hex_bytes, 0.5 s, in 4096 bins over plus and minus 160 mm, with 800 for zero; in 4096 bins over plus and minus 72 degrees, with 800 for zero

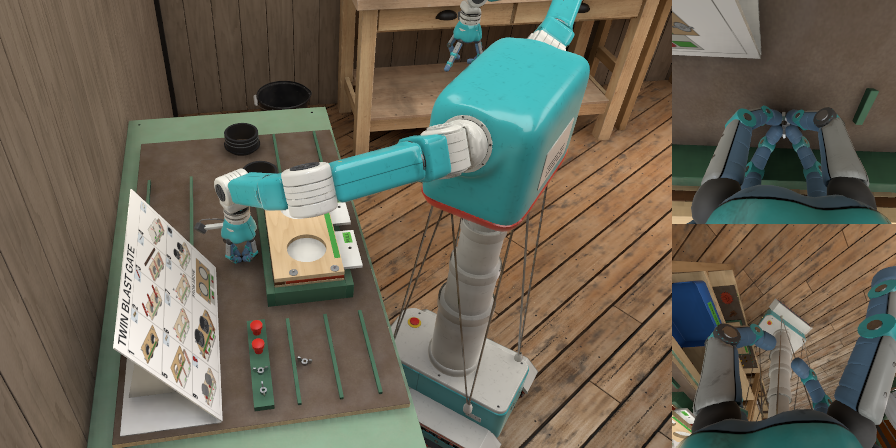R 408 922 1792, 0 100 0, 77 0 -64, 27, tips 0 -20 111, 96 0 108, 0 21 111, -95 0 110. L -207 1107 1119, 0 100 -1, -84 1 55, 10, tips 0 13 121, 12 0 120, 0 -11 120, -11 0 121. Base. Camera 1135, 1 67 75, 100 -2 0

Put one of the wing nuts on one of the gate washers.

800800800800800800C888008008008008008008008008008008008006FE828544800801854F5C8008008007F48007FF80081A7FA800800800800800800
